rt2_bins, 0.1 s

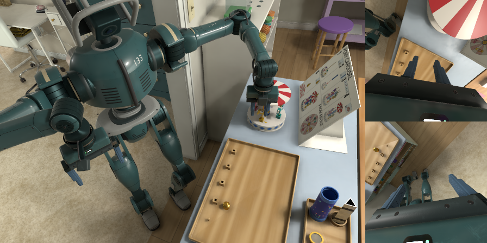R 365 -200 373, 0 0 -100, 0 -100 0, 110. L 349 420 196, 0 -1 -100, 66 75 -1, 40. Base. Camera 850 -165 940, -63 30 -72, 53 84 -11

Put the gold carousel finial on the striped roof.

0 128 128 128 128 128 128 0 137 111 125 127 128 140 162 128 128 128
